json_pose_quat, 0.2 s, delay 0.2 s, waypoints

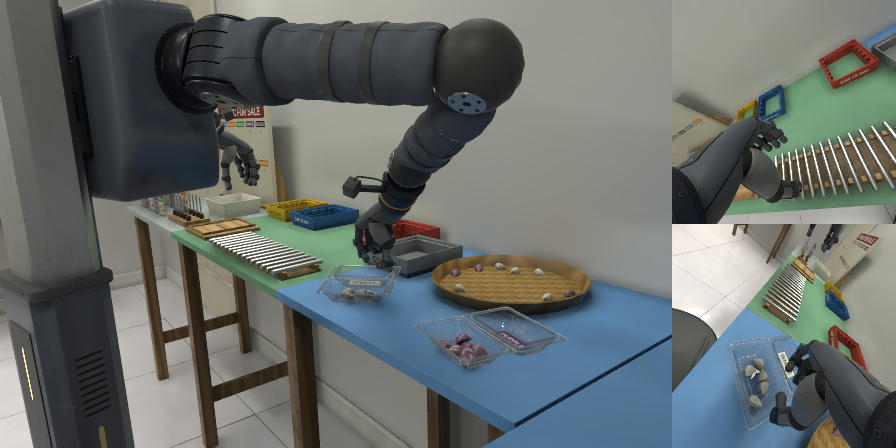R 352 -237 60, 0 0 -100, 37 93 0, 19, tips 16 23 107, 17 71 108, 6 44 73, -10 40 64, -21 39 56. L 420 220 185, 0 0 -100, -100 0 0, 60, tips 15 -10 124, 21 -84 125, 4 -84 125, -12 -85 122, -27 -87 109. Camera -387 -807 352, 73 65 -22, 66 -75 -5
{"right": {"position": [0.352, -0.237, 0.060], "rotation": [0.001, -0.187, -0.982, 0.001], "gripper": 0.019, "thumb": [0.016, 0.023, 0.107], "index": [0.017, 0.071, 0.108], "middle": [0.006, 0.044, 0.073], "ring": [-0.010, 0.040, 0.064], "little": [-0.021, 0.039, 0.056]}, "left": {"position": [0.420, 0.220, 0.185], "rotation": [0.001, 0.708, -0.706, 0.000], "gripper": 0.060, "thumb": [0.015, -0.010, 0.124], "index": [0.021, -0.084, 0.125], "middle": [0.004, -0.084, 0.125], "ring": [-0.012, -0.085, 0.122], "little": [-0.027, -0.087, 0.109]}}

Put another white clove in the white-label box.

{"right": {"position": [0.371, -0.274, 0.060], "rotation": [0.002, -0.337, -0.941, 0.000], "middle": [0.006, 0.044, 0.074], "ring": [-0.010, 0.041, 0.066], "little": [-0.021, 0.039, 0.060]}, "left": {"position": [0.420, 0.219, 0.185], "thumb": [0.015, -0.009, 0.124], "index": [0.021, -0.085, 0.125]}}
